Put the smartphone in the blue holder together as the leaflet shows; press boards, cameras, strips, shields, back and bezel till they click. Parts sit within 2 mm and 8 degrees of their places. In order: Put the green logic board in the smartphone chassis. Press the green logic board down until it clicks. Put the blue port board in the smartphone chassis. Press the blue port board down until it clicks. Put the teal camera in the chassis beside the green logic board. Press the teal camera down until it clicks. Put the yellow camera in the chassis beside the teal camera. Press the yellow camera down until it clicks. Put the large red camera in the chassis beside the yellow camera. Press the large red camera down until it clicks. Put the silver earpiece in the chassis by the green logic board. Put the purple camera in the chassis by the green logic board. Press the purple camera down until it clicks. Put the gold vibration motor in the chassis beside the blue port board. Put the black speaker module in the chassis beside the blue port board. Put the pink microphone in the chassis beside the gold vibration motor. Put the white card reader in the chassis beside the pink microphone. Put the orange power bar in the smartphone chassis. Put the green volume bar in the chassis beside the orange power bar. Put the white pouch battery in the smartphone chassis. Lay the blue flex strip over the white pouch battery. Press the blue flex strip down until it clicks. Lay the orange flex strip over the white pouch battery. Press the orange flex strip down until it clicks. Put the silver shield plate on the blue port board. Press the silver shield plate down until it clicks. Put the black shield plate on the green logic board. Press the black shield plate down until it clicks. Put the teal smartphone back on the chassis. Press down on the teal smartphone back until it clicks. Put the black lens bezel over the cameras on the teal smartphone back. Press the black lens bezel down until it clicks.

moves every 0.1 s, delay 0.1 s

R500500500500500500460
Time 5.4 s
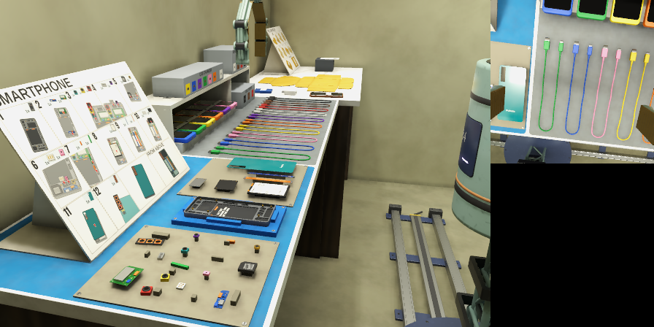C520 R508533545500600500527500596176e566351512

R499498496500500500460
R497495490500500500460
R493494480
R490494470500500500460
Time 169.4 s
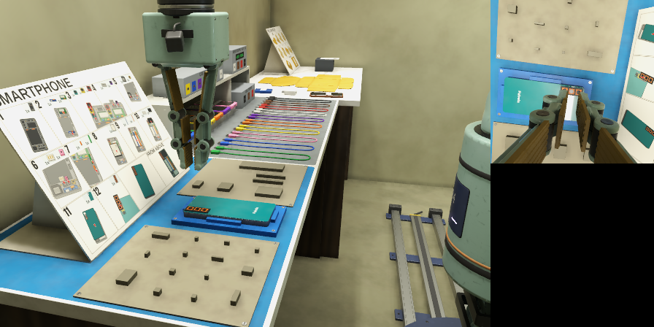C520 R480559430499600500404499527022e557386445

R500487500
R500494500
R500498499
hold
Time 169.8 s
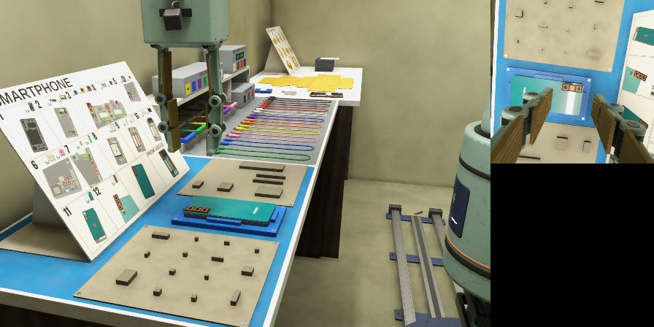C520 R480553430500600500404500527060e560383446

hold
hold
hold
hold
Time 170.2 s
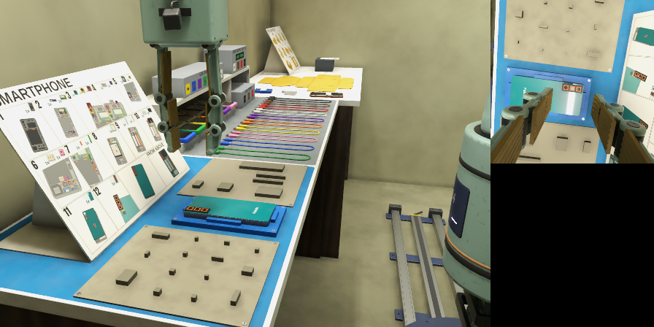C520 R480553430500600500404500527060e560383446

hold
hold
hold
hold
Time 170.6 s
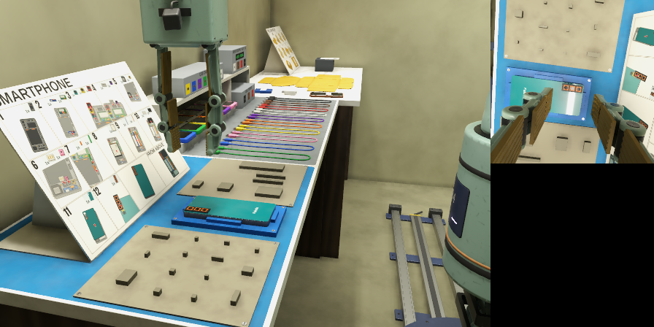C520 R480553430500600500404500527060e560383446

hold
hold
hold
hold
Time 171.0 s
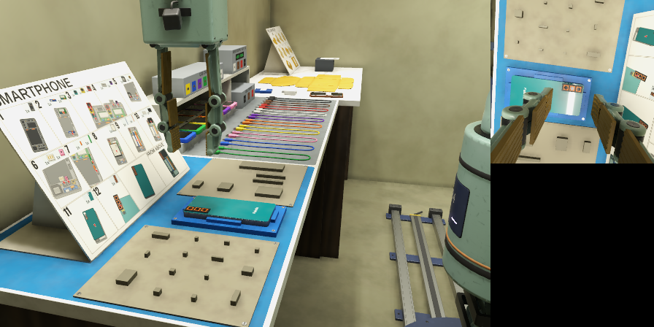C520 R480553430500600500404500527060e560383446

done
